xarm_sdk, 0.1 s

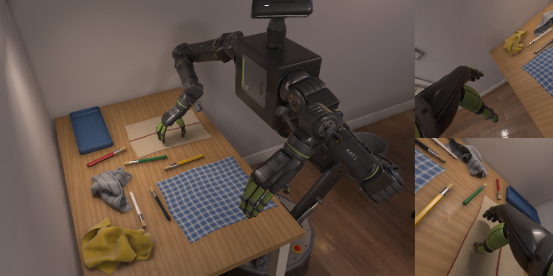R 354 -194 817, 0 -1 -100, 100 -4 0, 72, tips 15 7 125, 21 94 125, 4 95 125, -12 96 122, -28 96 107. L 337 456 1065, 0 0 -100, -100 0 0, 96, tips 15 12 123, 21 -106 124, 4 -106 125, -13 -107 122, -28 -104 102. Base. Camera 677 915 1672, -31 -73 -60, -91 42 -4
right.set_servo_cartesian([353.7, -194.0, 816.7, 179.8, 0.3, 87.6])
right.set_gripper_position(637)
right.move_thumb(15.0, 7.5, 125.1)
right.move_index(21.0, 93.7, 125.5)
right.move_middle(4.0, 95.2, 125.2)
right.move_ring(-12.5, 95.6, 121.6)
right.move_little(-28.0, 96.0, 106.6)
left.set_servo_cartesian([337.2, 456.5, 1064.9, 179.9, -0.1, -90.0])
left.set_gripper_position(850)
left.move_thumb(15.1, 12.0, 123.1)
left.move_index(21.1, -105.6, 124.2)
left.move_middle(4.0, -106.2, 125.3)
left.move_ring(-12.6, -106.9, 121.5)
left.move_little(-28.1, -104.4, 102.2)
base.move(0.0, 0.0, 0.0)

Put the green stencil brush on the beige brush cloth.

right.set_servo_cartesian([360.2, -191.2, 833.3, 180.2, 0.0, 83.6])
right.set_gripper_position(507)
right.move_thumb(15.0, 13.5, 124.1)
right.move_index(21.0, 81.7, 125.5)
right.move_middle(4.0, 83.2, 125.2)
right.move_ring(-12.5, 83.6, 121.6)
right.move_little(-28.0, 87.9, 109.6)
left.set_servo_cartesian([336.6, 456.5, 1064.9, 179.9, -0.1, -90.0])
